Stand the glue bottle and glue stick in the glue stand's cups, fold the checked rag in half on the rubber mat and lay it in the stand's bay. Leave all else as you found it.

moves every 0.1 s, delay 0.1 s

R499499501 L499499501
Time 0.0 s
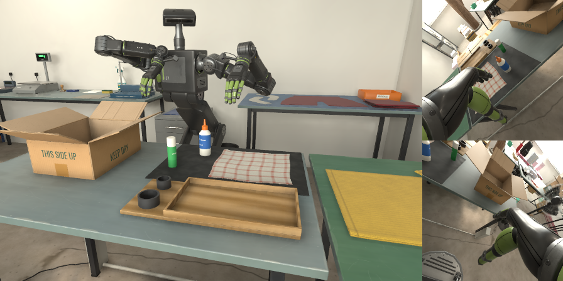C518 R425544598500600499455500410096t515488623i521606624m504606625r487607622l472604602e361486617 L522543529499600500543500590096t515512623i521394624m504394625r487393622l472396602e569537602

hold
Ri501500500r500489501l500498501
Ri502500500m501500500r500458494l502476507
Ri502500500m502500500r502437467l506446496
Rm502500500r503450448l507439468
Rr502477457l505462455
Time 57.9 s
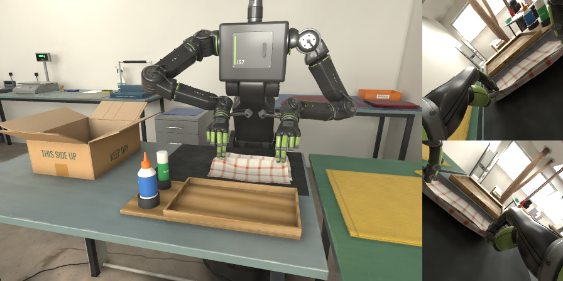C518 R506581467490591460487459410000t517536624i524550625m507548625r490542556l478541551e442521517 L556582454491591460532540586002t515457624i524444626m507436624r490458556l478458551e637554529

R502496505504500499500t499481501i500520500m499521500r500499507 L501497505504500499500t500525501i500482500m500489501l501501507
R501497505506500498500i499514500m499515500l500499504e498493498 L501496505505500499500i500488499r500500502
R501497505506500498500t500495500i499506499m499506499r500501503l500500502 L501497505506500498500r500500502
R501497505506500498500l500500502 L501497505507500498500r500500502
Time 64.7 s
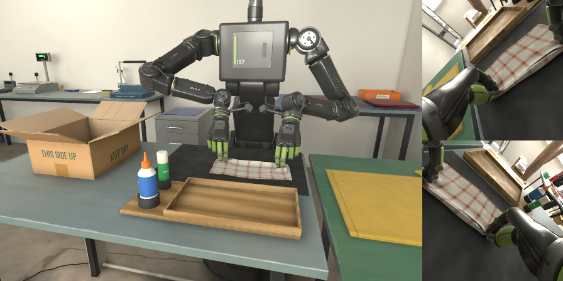C518 R508587474501600500484500401000t515539625i523552626m506554625r490541557l478541552e440518517 L558589460500600500536500593000t516456625i524443625m507443625r490460559l479460553e635553518

Rr500502499 L500501499r500499499
L500501498l500499499
R498501499 Lr499499499l500499499
Lr499499499
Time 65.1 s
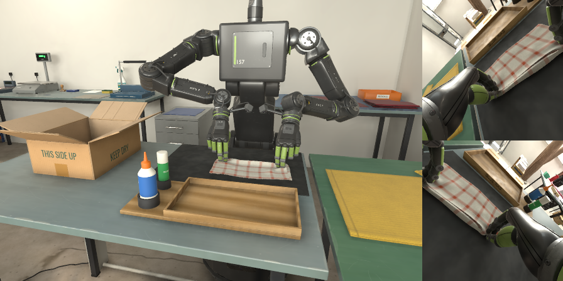C518 R508587474501600500484500401000t515539625i523552626m506554625r490543556l478542551e440518517 L558589460500600500536500593000t516456625i524443625m507443625r490458557l478459551e634553518

R498501498 L500502499
Lr500499499
L501501499
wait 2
R498496499t502520492m500492496 L501496499t501481493
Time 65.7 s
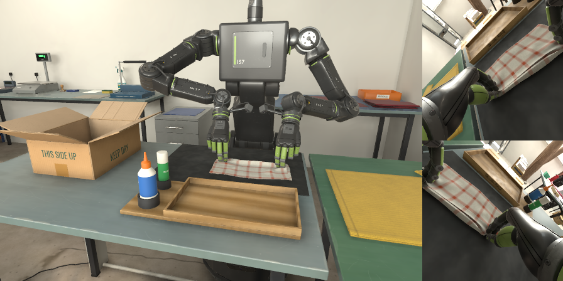C518 R508587474501600500484500401000t515539625i523552626m506554625r490543556l478542551e440518517 L558589460500600500536500593000t516456625i524443625m507443625r490457556l478458551e634553518

R499491500t501510496i500499499m500500498r500499502l500499501 L500491500t500492497i499501499m499501499r500501502l500501501
R502490500500497501500t501490500i501515501m500515501r500499504l500499503 L498490501500503500500t499514500i500488500m500488500r500502506l501501503
R505492501500494501500t500476499i500522500m500520500r500496507l501497506 L495491503500506500500t500524500i500479500m500480500r500503507l501502507
R504495502t500472500i500525500m500522501r500498508l501498507 L496494503500505500500t499531500i500480500m500480500r500501507l500501504
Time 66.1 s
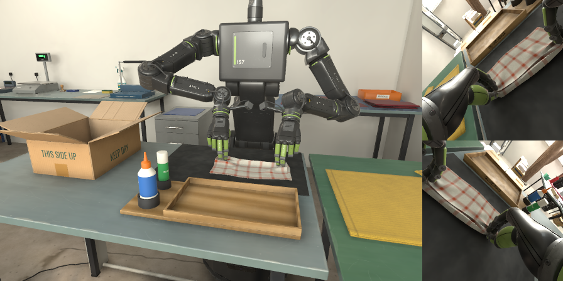C518 R508584473500600500487500401009t515537624i524560626m506562625r490542559l478541553e440517517 L557586460500600500538500592008t516460625i523437625m506437625r490459559l478459553e634552517

Rt500482500i500515499 Lt500521499m500488500
Li500496500r500499503l500500502
Rt500499500 L500499501r500500502
Lt500501500
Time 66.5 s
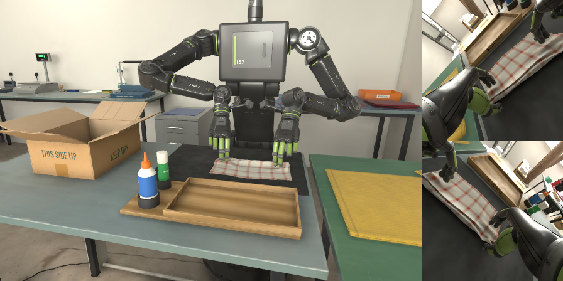C518 R509584474500600500489500401051t515514625i524579625m506579626r490540565l479539559e440516516 L556585460500600500541500591050t515485624i523420625m506421625r490460565l478460557e635552516

Ll500500501
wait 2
R501502501 L500502501
R502507502500499500500 L499508502l501501501
R502509502 L499509502
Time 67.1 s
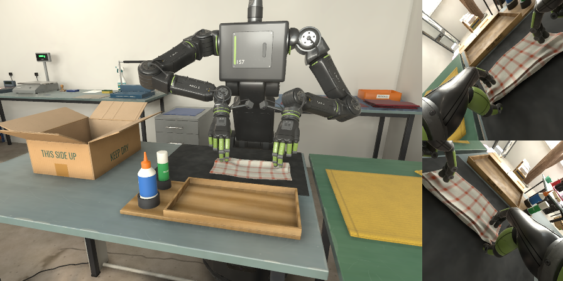C518 R509585474500600500489500401051t515514624i524580625m506580626r490540566l479539559e440516516 L557586460500600500541500591051t515486624i523420626m506421625r490460566l478460559e635552516

R501506502 L500505502
R500503501 L500502501
R500502501 L500502501
L500502501
